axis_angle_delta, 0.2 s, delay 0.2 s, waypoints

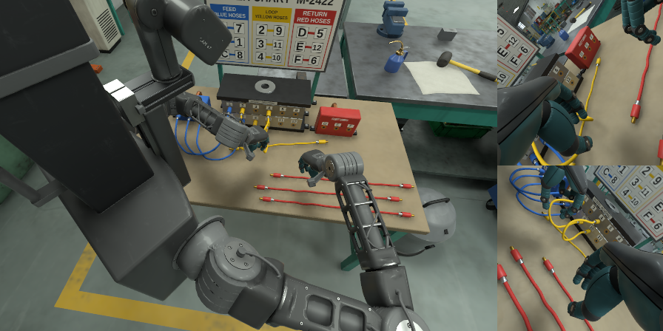R 459 -177 965, 7 -1 -100, 47 88 2, 28, tips 15 25 125, 24 68 125, 6 68 125, -10 41 66. L 419 24 964, 8 13 -99, -100 5 -7, 28, tips 15 -25 124, 24 -68 125, 7 -68 125, -10 -40 66. Base. Camera -4 -341 1652, 42 40 -82, 69 -73 0

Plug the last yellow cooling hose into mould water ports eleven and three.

right position: 0.3 0.2 0.1; rotation: -0.08 -0.10 0.99 0.4; gripper: 2.8; thumb: 0.0 -0.1 0.0; index: 0.0 0.1 0.0; middle: 0.0 0.1 0.0; ring: 0.0 0.0 0.0
left position: 0.3 0.2 0.1; rotation: -0.19 -0.98 -0.10 0.1; gripper: 2.8; thumb: 0.0 0.0 0.0; index: 0.0 0.0 0.0; middle: 0.0 -0.1 0.0; ring: 0.0 0.0 -0.1
base: 0.1 0.0 0.2
